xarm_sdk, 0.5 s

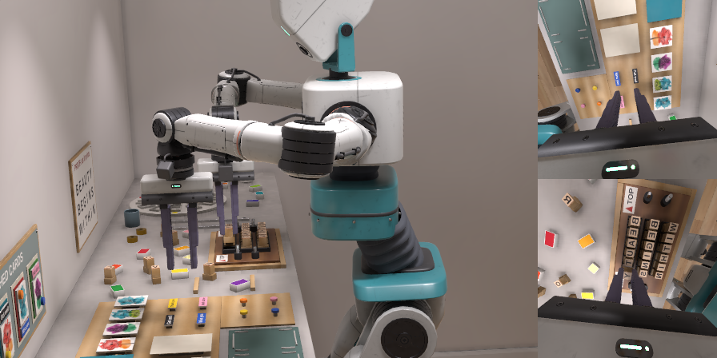R 333 -1 895, 0 0 -100, -99 -15 0, 17. L 359 380 942, 0 0 -100, 99 15 0, 31. Base. Camera 24 1797 1422, 11 -97 -22, -99 -11 -4
right.set_servo_cartesian([333.3, -0.9, 894.5, -179.9, 0.2, -81.3])
right.set_gripper_position(116)
left.set_servo_cartesian([359.2, 379.7, 942.2, -180.0, 0.0, 98.6])
left.set_gripper_position(209)
base.move(0.0, 0.0, 0.0)

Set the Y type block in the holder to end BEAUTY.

right.set_servo_cartesian([333.4, -1.3, 870.1, -179.8, 0.3, -81.3])
right.set_gripper_position(77)
